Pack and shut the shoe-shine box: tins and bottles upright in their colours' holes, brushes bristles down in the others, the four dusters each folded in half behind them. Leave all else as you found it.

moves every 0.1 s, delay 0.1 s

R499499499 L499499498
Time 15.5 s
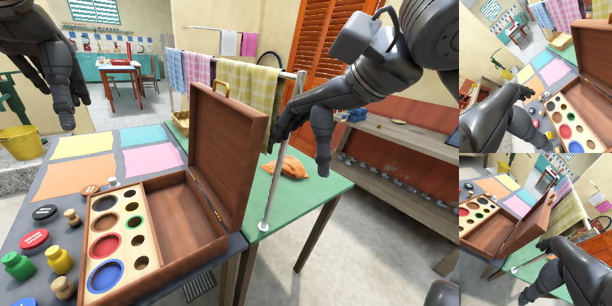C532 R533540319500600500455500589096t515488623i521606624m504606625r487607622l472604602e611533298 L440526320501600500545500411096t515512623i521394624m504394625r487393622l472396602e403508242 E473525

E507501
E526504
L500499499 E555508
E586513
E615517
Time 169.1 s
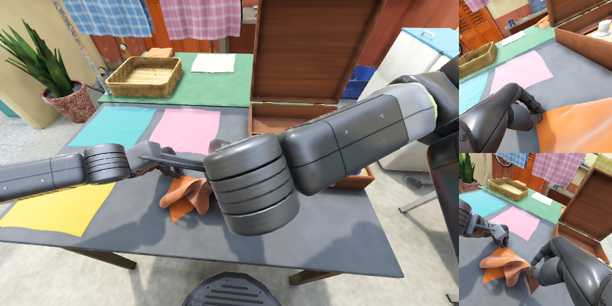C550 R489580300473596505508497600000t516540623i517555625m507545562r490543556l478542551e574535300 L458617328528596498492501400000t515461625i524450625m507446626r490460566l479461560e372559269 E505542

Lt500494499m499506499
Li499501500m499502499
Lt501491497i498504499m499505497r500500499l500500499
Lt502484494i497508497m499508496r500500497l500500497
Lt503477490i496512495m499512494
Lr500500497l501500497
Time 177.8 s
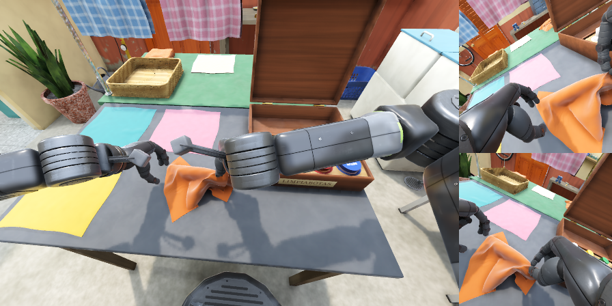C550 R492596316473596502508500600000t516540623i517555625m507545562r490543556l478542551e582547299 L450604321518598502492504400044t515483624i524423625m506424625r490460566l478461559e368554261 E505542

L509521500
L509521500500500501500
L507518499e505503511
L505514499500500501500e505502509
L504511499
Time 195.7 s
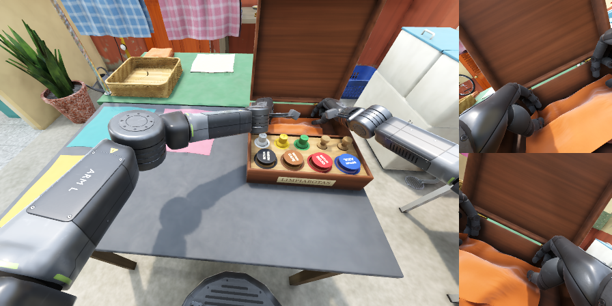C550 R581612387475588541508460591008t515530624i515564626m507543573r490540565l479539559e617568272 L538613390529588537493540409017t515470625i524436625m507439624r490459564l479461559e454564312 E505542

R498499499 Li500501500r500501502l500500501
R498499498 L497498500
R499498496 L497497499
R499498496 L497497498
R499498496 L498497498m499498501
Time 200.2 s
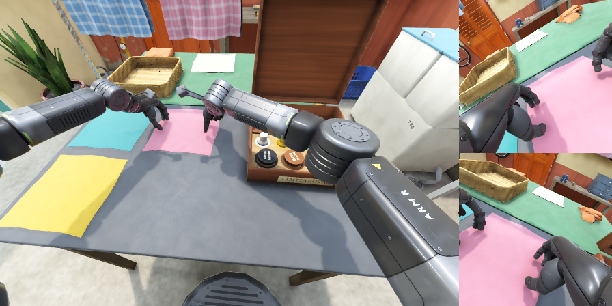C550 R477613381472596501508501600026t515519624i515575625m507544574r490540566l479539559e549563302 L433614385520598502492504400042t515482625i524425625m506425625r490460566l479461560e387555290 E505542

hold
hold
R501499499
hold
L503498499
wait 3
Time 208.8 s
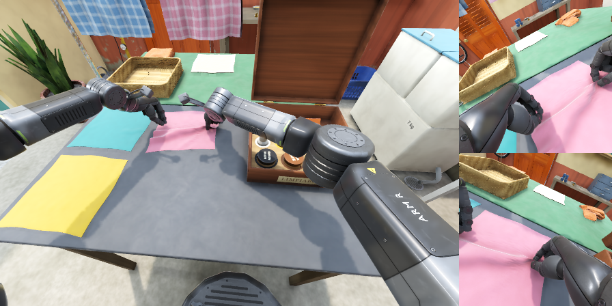C550 R477618381472596502508500600000t515552623i515566625m507546564r490543556l478542551e549566302 L434612384524597500492502400000t517461622i523451625m506457622r490457554l478457549e386554289 E505542

Lt500498500i499502500m499500500r500502505l501502504
Lt499502501i500498501m500498501r500502510l501503508
Lt499499502l500502507
Lt499499501
Lt500496501i501500500m501500500
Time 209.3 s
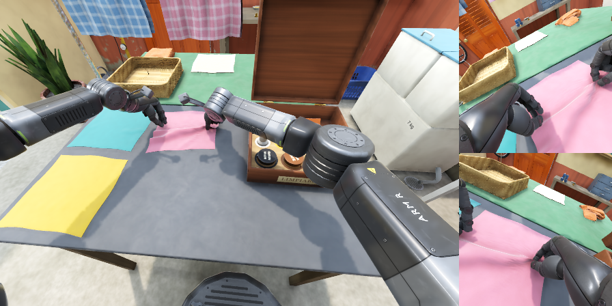C550 R477618381472596502508500600000t515552623i515566625m507546564r490543556l478542551e549566302 L434612384524597500492502400001t515466624i524450625m506450625r490460565l479461558e386554289 E505542

Lt500498501i500498501
Lt500510502i501484503m499507492
Lt500526502i498466503m498513475
Lt501536500i493454498m499509460
Lt500536498i494466497m501501463
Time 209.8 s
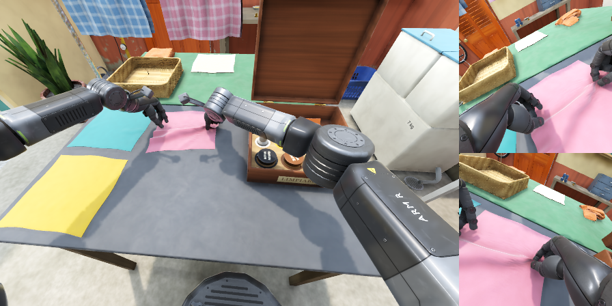C550 R477618381472596502508500600000t515552623i515566625m507546564r490543556l478542551e549566302 L434612384524597500492502400013t515473626i525433629m505458614r490460566l478461560e386554289 E505542

Lt500524497i495478495
Lt500513497i496491497
Lt500506498m500498497
Lm500498497
Lm500498497
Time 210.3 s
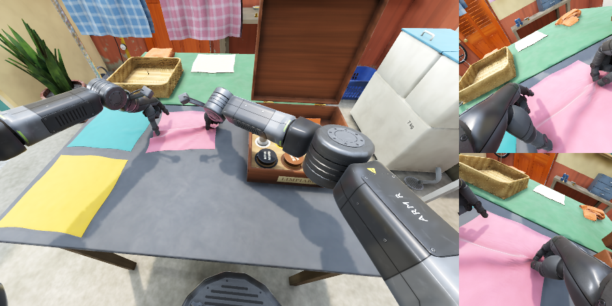C550 R477618381472596502508500600000t515552623i515566625m507546564r490543556l478542551e549566302 L434612384524597500492502400069t515510623i516395624m506458577r490460566l478461560e386554289 E505542

hold
Lt500498501
Lt500488502i500505502
Lt500483502i500511502
L501499498i500511501
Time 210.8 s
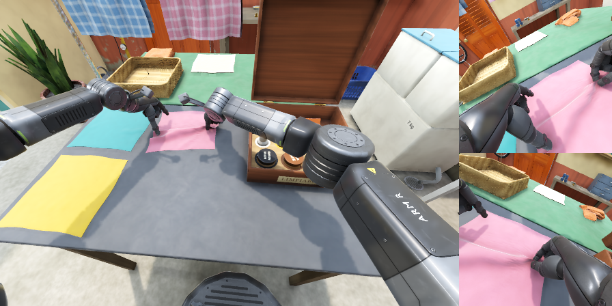C550 R477618381472596502508500600000t515552623i515566625m507546564r490543556l478542551e549566302 L434612384524597500492502400063t515505625i515397625m506456574r490460566l478461560e386554289 E505542

Lt500491499i500512500
L500500497499500499500t500491499i500511499
Lt500489500i500512500
L501500497t500487500i500513500
L501500497t500499500i500505500
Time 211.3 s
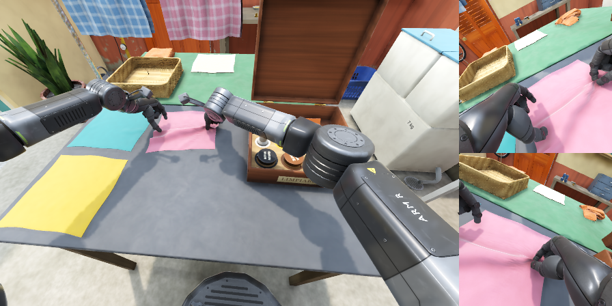C550 R478618381472596502508500600000t515552623i515566625m507546564r490543556l478542551e549566302 L433612383525597499492501400034t515486625i515418625m506456574r490460566l478461560e386555289 E505542

L501501497t500495499i500507499m500500499r500500499l501500499
L501501497500500499500t500501500i500502500m501500500r499500500l501500500
L501501496499500499500t500497500i500504500m500500501
L501501496t500497500i500503500m500500501
L501500497t501491499i501509499m500500499r500500499l500500499
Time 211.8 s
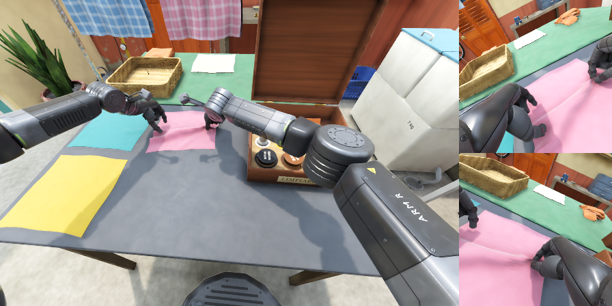C550 R478618381472596502508500600000t515552623i515566625m507546564r490543556l478542551e549566302 L434614382526597498492500400026t515482624i515426625m506456574r490460566l479461560e385555288 E505542

L501500497500500499500t500499500i500501500m500500499r501500500l500499500
L501500497t500495500i500504500
L501500497t499502501i499497501m500500501l500500501
L501500497499500500500
hold
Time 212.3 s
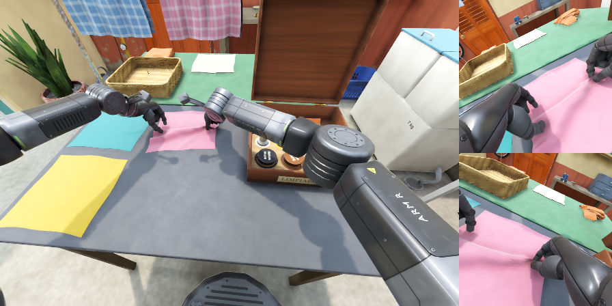C550 R478618381472596502508500600000t515552623i515566625m507546564r490543556l478542551e549566302 L434615381527596498492500400019t515477624i515429625m506457574r490460566l479461560e385556288 E505542

Lt500501500
L501499498
hold
hold
L500499499
L500501499
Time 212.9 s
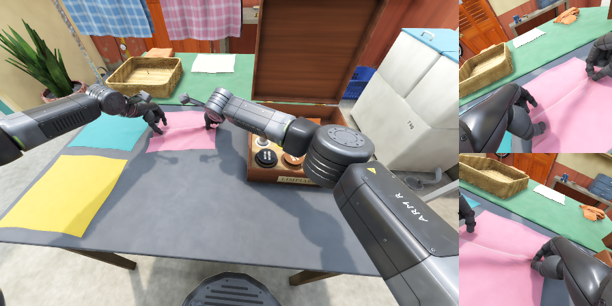C550 R478618381472596502508500600000t515552623i515566625m507546564r490543556l478542551e549566302 L434615380527596497492499400021t515479625i515428626m506457574r490460566l479461560e385556287 E505542

L501502500
L501505500501500499500
L501506499
L501505499
L501504499
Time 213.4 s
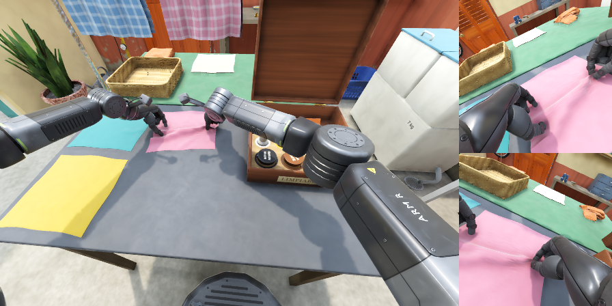C550 R478618381472596502508500600000t515552623i515566625m507546564r490543556l478542551e549566302 L434617381528596498492500400022t515479625i515428626m506457574r490460566l479461560e385557287 E505542

hold
hold
Lt500496500i500503500
Lt500494500i500506500
hold
Lt500494500i500506500
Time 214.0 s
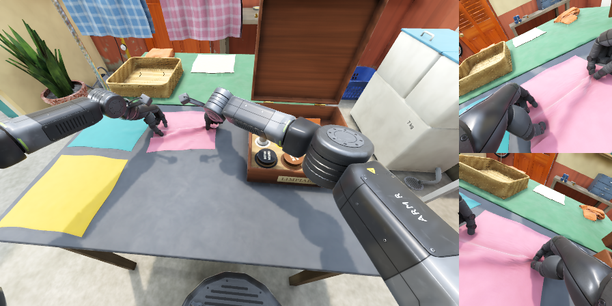C550 R478618381472596502508500600000t515552623i515566625m507546564r490543556l478542551e549566302 L433617381528596498492500400020t515479625i515430626m506457574r490460566l479461560e385557288 E505542

Lt500493500i500506500
Li500507499
Lt500496499i501507499
Li501506500
hold
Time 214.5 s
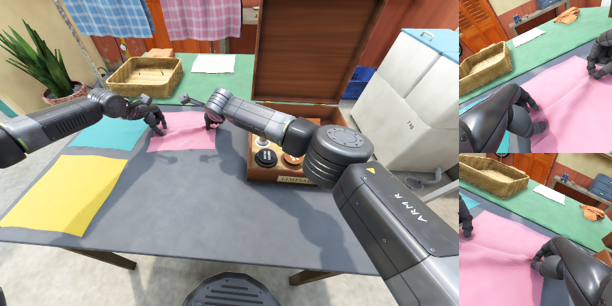C550 R478618381472596502508500600000t515552623i515566625m507546564r490543556l478542551e549566302 L433617381528596497492500400015t515478625i516439625m506456574r490460566l479461560e385557288 E505542

Li500504500
Lt500497500i501505500
Li501505500
Li501505500
Li500505499
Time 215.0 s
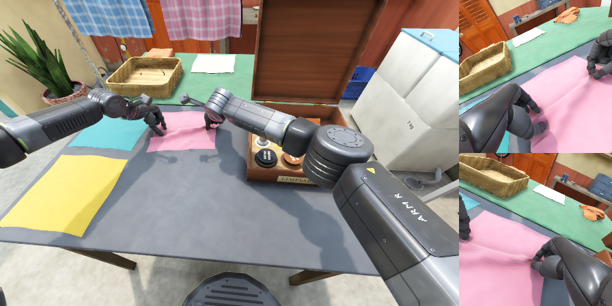C550 R477618381472596502508500600000t515552623i515566625m507546564r490543556l478542551e549566302 L433617381528596497492500400012t515478625i517446626m506456574r490460566l479461560e385557288 E505542

Lt500497499i500505498
Lt500491499
Lt501483496i502509496m500500497r500500498l500500498
Lt502476494i503514494r500500497l501500497
Lt502475493i503515493m500500497
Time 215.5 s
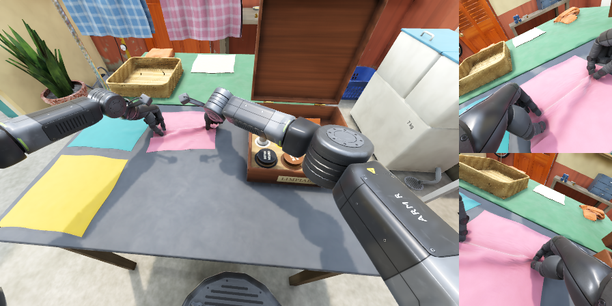C550 R477618381472596502508500600000t515552623i515566625m507546564r490543556l478542551e549566302 L433617381528596497492499400006t515477625i518454623m506456574r490460566l478461560e385557288 E505542

Li502511495m500500497r500500497l501499497
Li502511494m500500497r500500497
Lt501480494m500500497l500500498
Lt501477494i503514493m500500497r499500497l500500498
Lm500500497l500500498
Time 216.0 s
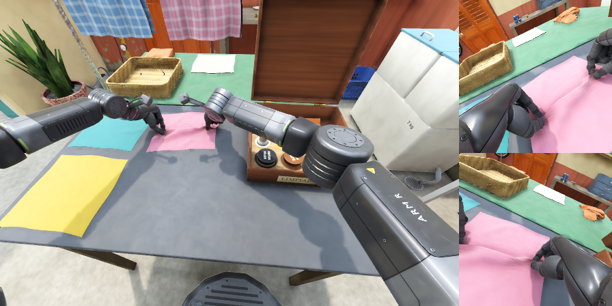C550 R477618381472596502508500600000t515552623i515566625m507546564r490543556l478542551e549566302 L433618381528596497492500400000t516471624i518458622m506456569r491460561l479460555e385557288 E505542

Lt501477493m500500497r500499497l500499498
Lt501476492m500500497l500499498
Li503515492r500499498l500499498
L501501500m500499498
L501499500r499499499l500499499
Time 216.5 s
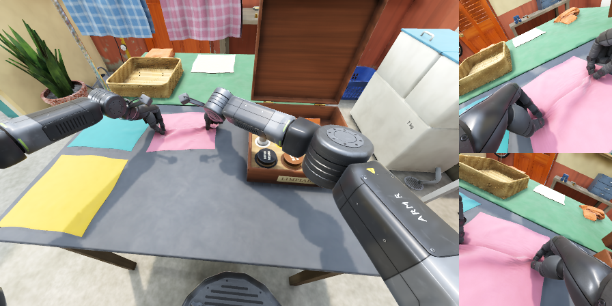C550 R477618381472596502508500600000t515552623i515566625m507546564r490543556l478542551e549566302 L434618381528596498492500400000t516471624i518458623m506456564r490459557l478459552e385557288 E505542

L501494500
L502490500t501477493r500498499
L502489500t501480494i502512494
L501492499t500486497i501507497
Lt500488497i501505498
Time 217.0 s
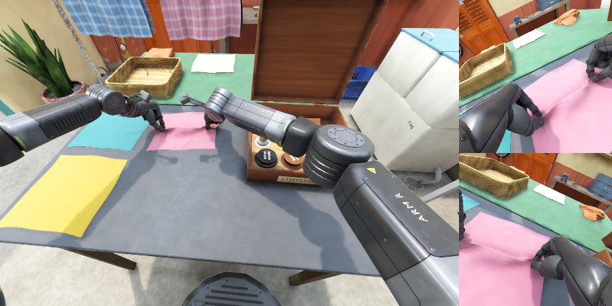C550 R477618381472596502508500600000t515552623i515566625m507546564r490543556l478542551e549566302 L434614381528596498492500400000t516469625i518457623m506455563r490457556l478458551e385556288 E505542

L501498499
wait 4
R501499498 L501497499
R501497498 L501495500
R501493498 L501492501
R501488498501500500500 L502490501
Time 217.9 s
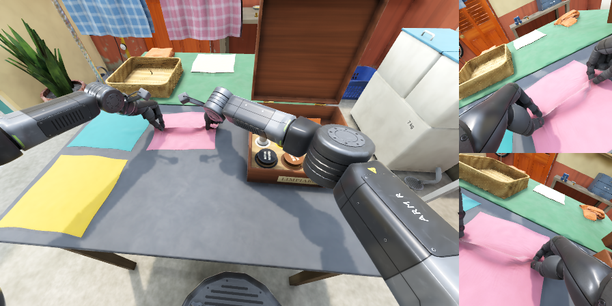C550 R478617380472596501508501600000t515552623i515566625m507546564r490543556l478542551e549566302 L434613381528596498492500400000t515469625i519456623m506455563r490457556l478458551e385556287 E505542

R501484498 L502486501501500501500e501493501
R501482498 L502483501e501492501
R500478497501500500500 L502481502501500500500e501493501
R500474497 L502478503
R501472498501500500500e501484501 L502475502501500500500
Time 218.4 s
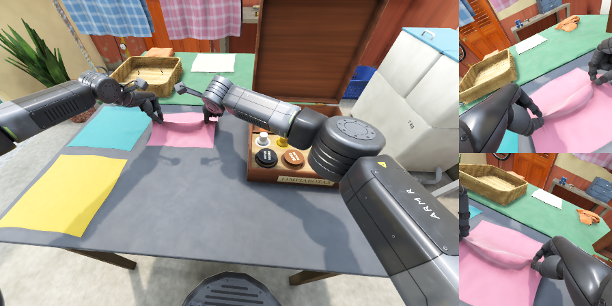C550 R477608380472596503508499600000t515551623i515566625m507546564r490543556l478542551e551561302 L434605383527596499492501400000t515469625i519456623m506455563r490457556l478458551e385552288 E505542

R502468498502500500500e502481501 L502470502503500500500
R502466497503500499500 L503468501503500500500
R502466497503500500500 L503468501503500500500
R503465498503500500500 L504467501503500500500
R504465498503500500500 L504467501503500500500
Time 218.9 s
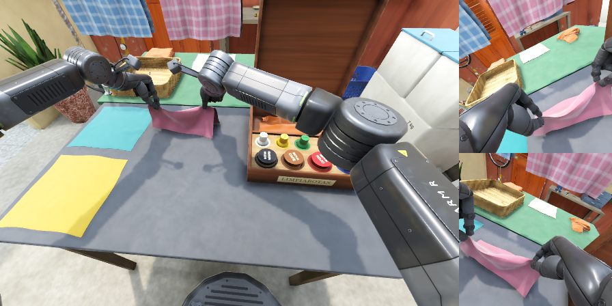C550 R478591379472596507508495600000t515552623i515566625m507546564r490543556l478542551e553553303 L435589384528596504492506401000t515469625i519456623m506455563r490457556l478458551e385548288 E505542

R506466497502500500500e504480499 L506468500
R508468497502500500500e506478499 L508470500502500500500
R509472498502500500500e505483499 L510474499502500500500
R510475498502500500500 L511478498502500500500
R511478498 L510480498
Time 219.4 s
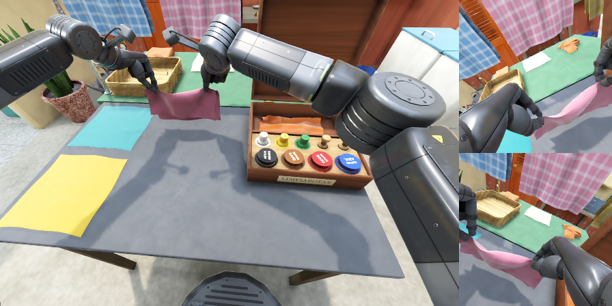C550 R481574379473596511508490599000t515552623i515566625m507546564r490543556l478542551e557543303 L439574385528596507492510401000t515469625i519456623m506455563r490457556l478458551e386543288 E505542

R510483498501500500500 L509484498501500500500
R508486498 L508486499
R507489498501500500500t502520490 L507489499501500500500e503493501
R505492498 L505492499
R504494498 L503494498
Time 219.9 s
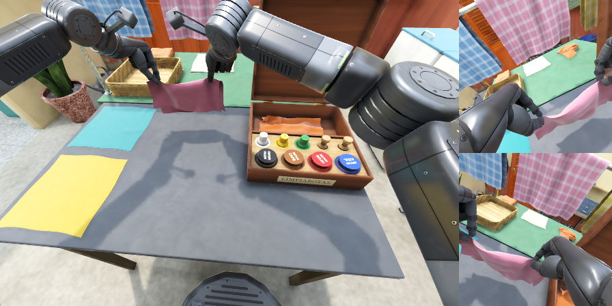C550 R485567379473595513508489599000t515551623i515566625m507546564r490543556l478542551e561539302 L442568385528596509492511401000t515469625i519456623m506455563r490457556l478458551e388539289 E505542

hold
L501498499
hold
hold
hold
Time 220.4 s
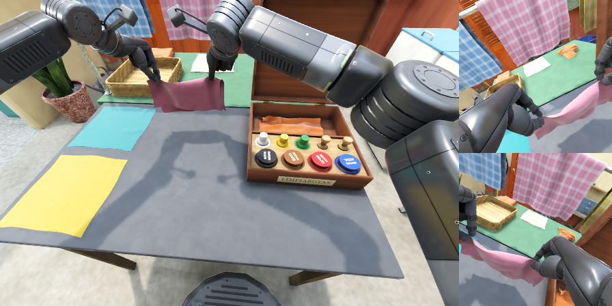C550 R486566378473595513508488599000t515551623i515566625m507546564r490543556l478542551e561539302 L443566385528596509492512401000t515469625i519456623m506455563r490457556l478458551e388538289 E505542

hold
R502499499
R503499498
hold
hold
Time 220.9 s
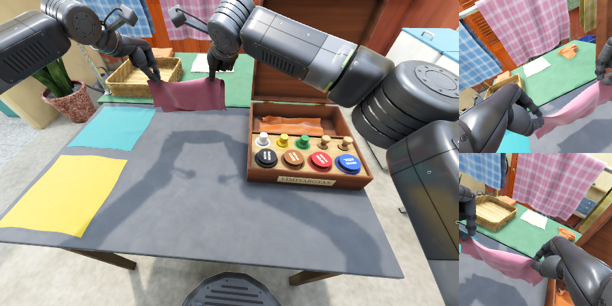C550 R486566378473595513508488599000t515551623i515566625m507546564r490543556l478542551e562539302 L443566385528596509492512401000t515469625i519456623m506455563r490457556l478458551e388538289 E505542

hold
hold
hold
hold
hold
